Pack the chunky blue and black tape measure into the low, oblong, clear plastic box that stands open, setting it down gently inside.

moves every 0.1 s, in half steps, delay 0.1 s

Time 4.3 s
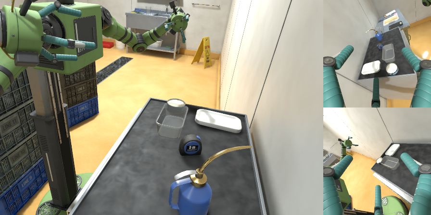C528 R461527377576519562563501422102e388576363 L525540514496518402400499504102e473573580

hold
R504520502
R508552502
R521582507
R537596512
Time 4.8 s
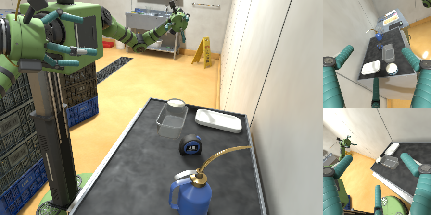C528 R462534377576519562563501422102e388581366 L525540514496518402400499504102e473573580

R555596520
R572592526
R583584532
R591576533
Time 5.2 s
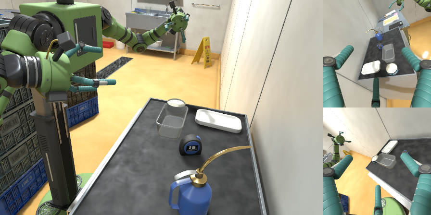C528 R474551382576519562563501422102e389589373 L525540514496518402400499504102e473573580

R592566532497504505500
R589558528494510512500
R582550524489516521500
R574546522487520529500
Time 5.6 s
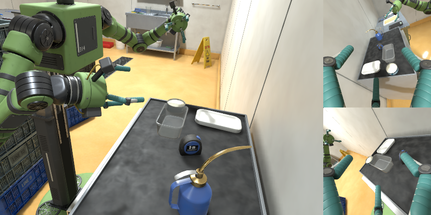C528 R490562387577525558560503420102e394590373 L525540514496518402400499504102e473573580

R570540521485520533500
R569538520484522535500
R569538520484522535500
R567540519484524535500
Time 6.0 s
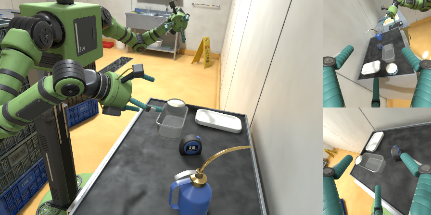C528 R503570392576546546549506413102e401581364 L525540514496518402400499504102e473573580

R566540516484524535500e584456472
R565540513483524534500e600472489
R565540513483524534500e611486508
R564542515483524534500e615494521
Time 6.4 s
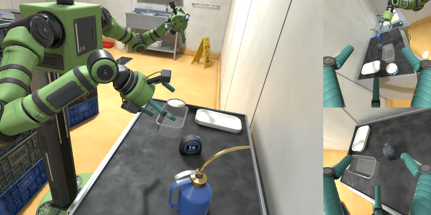C528 R515578395569566530535506407102e417575361 L525540514496518402400499504102e473573580

R562544516484524535500
R558550514484522535500
R550556512486520531500
R542562510486516527500
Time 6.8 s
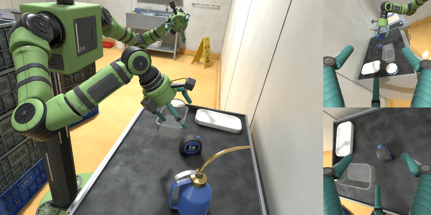C528 R526587398556582514521503402102e437574367 L525540514496518402400499504102e473573580

R530552507491512518500
hold
hold
R498500499
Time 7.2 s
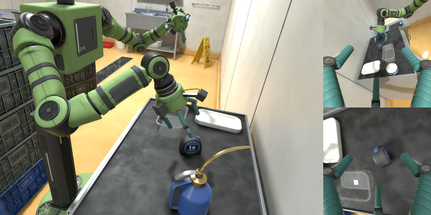C528 R530593399550586508516500401102e443575371 L525540514496518402400499504102e473573580

hold
hold
R506516501
R515544501
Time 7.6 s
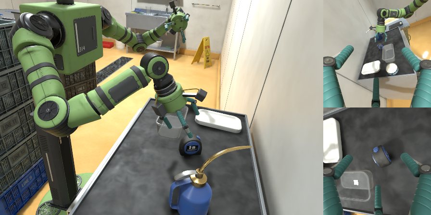C528 R530594399550586508516500401102e442575371 L525540514496518402400499504102e473573580

R521566504
R521572502
R519564503
R515554501
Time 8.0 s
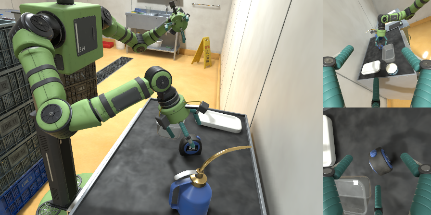C528 R533606399550586508516501401102e442579374 L525540514496518402400499504102e473573580

R511538501
hold
hold
hold
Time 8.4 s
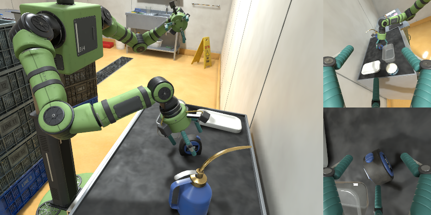C528 R535611399550586508516500401102e442580375 L525540514496518402400499504102e473573580

R499500502498500499460
R500500500498500499460
R500500500500500500460
R500500500500500500460
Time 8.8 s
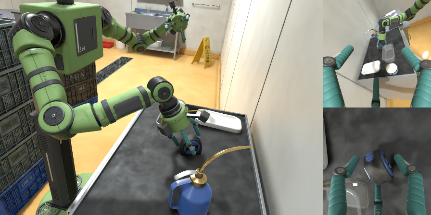C528 R535611399550586508516500401058e442581375 L525540514496518402400499504102e473573580

R500498500500500500460
R500500500500500500460
R500498500500500500490
R499484502500496500490
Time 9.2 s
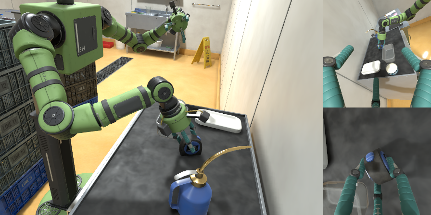C528 R535611399550586508516500401046e442580375 L525540514496518402400499504102e473573580

R497458505500488500490
R496438512501478498500
R493432519501466498500
R489438526500458500500
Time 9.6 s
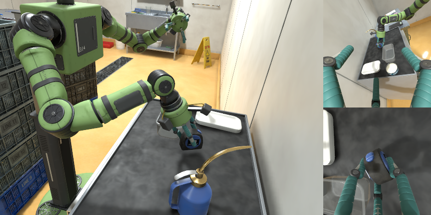C528 R534602401549586514528500404046e443577373 L525540514496518402400499504102e473573580

R486442531500456500500
R484448539500454500500
R481456546500454500500
R481462551500454500500e519490507
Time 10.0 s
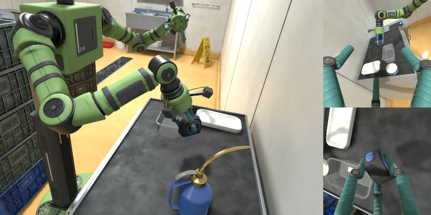C528 R531593408543586527553500415046e446572372 L525540514496518402400499504102e473573580

R479468554500456500500
R476474555500456500500
R475478557501456498500
R474484559501454498500
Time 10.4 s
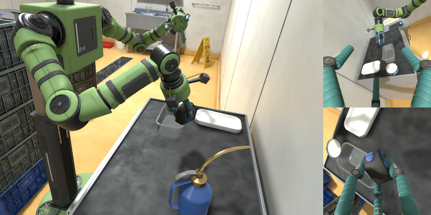C528 R527588418534586538575500434046e450571374 L525540514496518402400499504102e473573580

R473490560500454500500
R473496560500454500500
R473502560500456500500
R476514555500456500500
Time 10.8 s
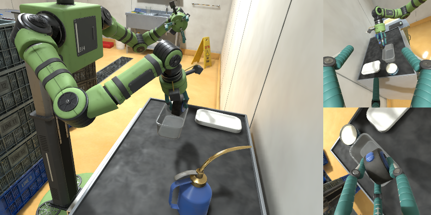C528 R522587428522586546591500458046e453570377 L525540514496518402400499504102e473573580

R478524552500460500500
R483526536500470500500
R490516520500484500500
hold
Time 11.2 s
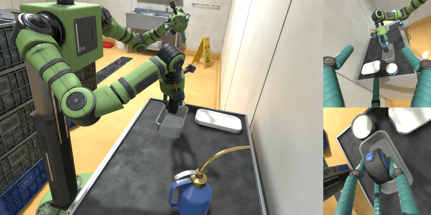C528 R519591436512586549597500477046e455572380 L525540514496518402400499504102e473573580

hold
R498502499
R501524498502500501500
R503552499
R501570498
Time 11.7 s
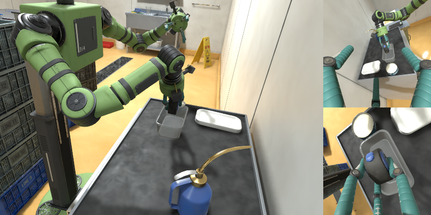C528 R519594436512586550597500477046e454573380 L525540514496518402400499504102e473573580

R501570498
R501560498
R500550500e486524509
R500534500
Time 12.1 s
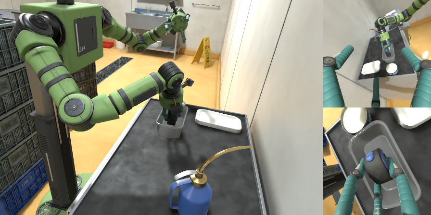C528 R520606435511586550597500477046e451578381 L525540514496518402400499504102e473573580

R500520500
R500506500
hold
hold
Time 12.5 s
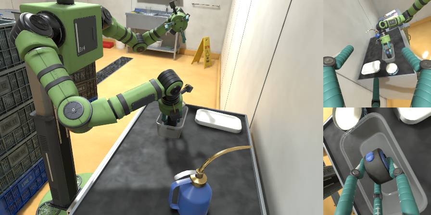C528 R520610436512586550597500477046e451579382 L525540514496518402400499504102e473573580

R498502499500500500513
hold
hold
hold
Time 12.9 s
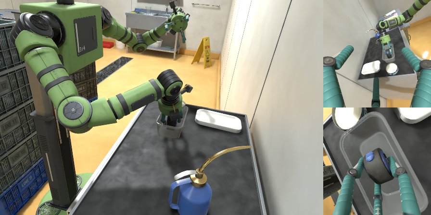C528 R520610435512586550597500477059e450579381 L525540514496518402400499504102e473573580

R500496500
R500472500
R499440497
R499408493
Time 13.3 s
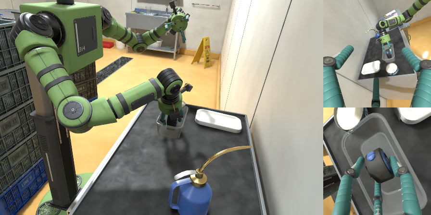C528 R519606435512586550597500477059e451578381 L525540514496518402400499504102e473573580

R497392487500500500540
R496382482500500500540
R495380475499500502540
R494382472499498502529e521428477
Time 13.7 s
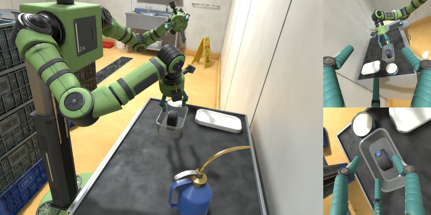C528 R519585432512586550597500477096e456569378 L525540514496518402400499504102e473573580

R492396471e514426473
R495430479e505446478
R497468489502500501500
hold
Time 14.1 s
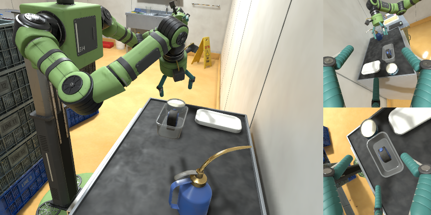C528 R518571428511586550597500478102e458558374 L525540514496518402400499504102e473573580

hold
hold
hold
hold
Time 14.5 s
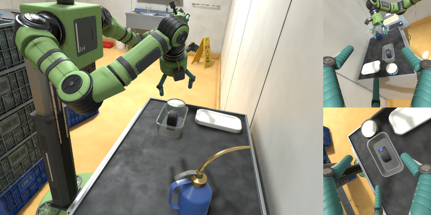C528 R518571428511586550597500478102e458559374 L525540514496518402400499504102e473573580

hold
hold
hold
hold
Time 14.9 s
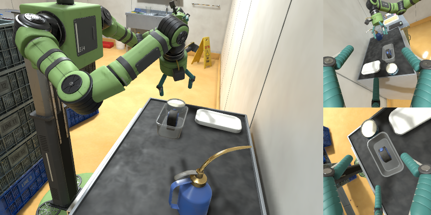C528 R518571428511586550597500478102e458559374 L525540514496518402400499504102e473573580

hold
hold
hold
hold
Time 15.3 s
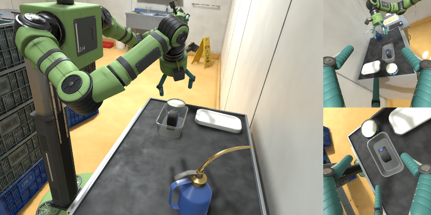C528 R518571428511586550597500478102e458559374 L525540514496518402400499504102e473573580

done
